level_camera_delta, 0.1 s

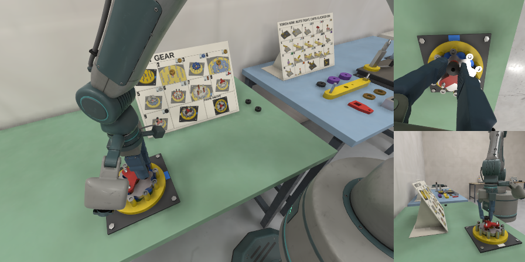R -166 418 275, 1 100 0, 11 0 -99, 26. Camera 499, -2 69 72, 100 4 0

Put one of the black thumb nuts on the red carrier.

R494501501500558501492
